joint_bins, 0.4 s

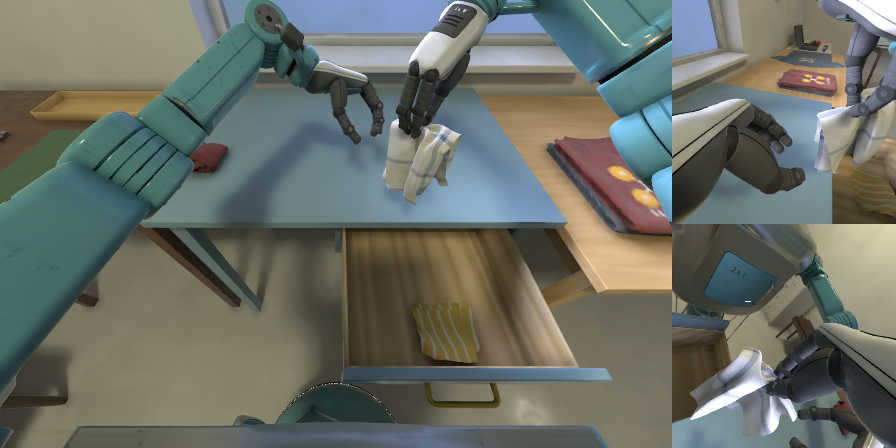R joints 106 24 -64 63 124 -109 -75, 530 -122 1006, -7 8 -99, -64 76 11, 0, tips 16 37 126, 20 52 126, 5 50 127. L joints 95 2 -53 41 104 -80 -7, 605 -57 949, -56 -40 -73, -58 81 0, 33, tips 15 -23 124, 21 -71 125, 4 -71 125. Torso joints 169. Base. Head 0 54. Camera 204 0 1210, 58 0 -81, 0 -100 0

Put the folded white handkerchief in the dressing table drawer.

128 128 128 128 128 128 128 0 128 128 128 128 128 128 128 128 128 121 117 128 128 129 127 122 88 128 128 128 128 128 128 128 128 128 128 128 128 128 128 128
